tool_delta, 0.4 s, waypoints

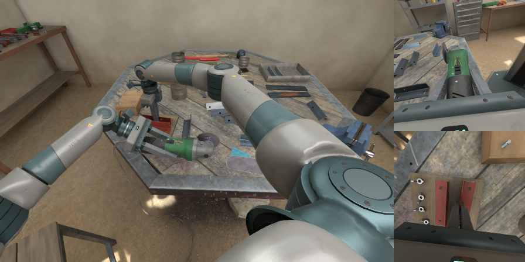R -202 571 669, 1 100 0, 19 0 98, 3. L -82 497 413, 86 51 -8, -9 0 -100, 60. Base. Head -39 44. Camera 602, 0 70 72, 100 0 0

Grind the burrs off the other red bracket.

R481497443499501513497 L503501497500502500490 B500500500
